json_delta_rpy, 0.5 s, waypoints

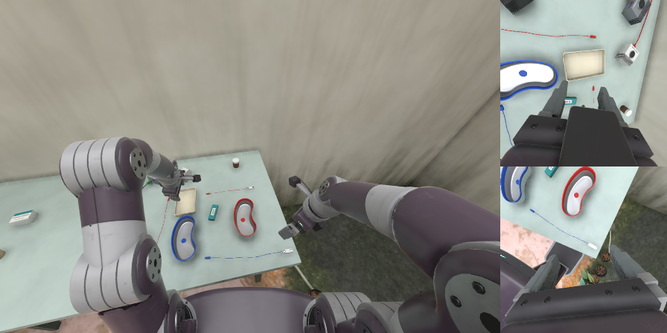R 306 -137 1064, 22 23 -95, 70 -71 -1, 94. L 499 301 985, 34 16 -92, 94 -7 34, 59. Base. Camera 24 0 1577, 73 0 -69, 0 -100 0

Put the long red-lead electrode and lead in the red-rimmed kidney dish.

{"right": {"position": {"x": 0.0, "y": 0.3, "z": 0.0}}, "left": {"position": {"x": 43.7, "y": 60.5, "z": -36.5}, "rotation": {"roll": 17.3, "pitch": 1.1, "yaw": -35.2}, "grip": 0.33}, "base": {"forward": 0.1, "left": -0.1, "turn_left": 0.0}}
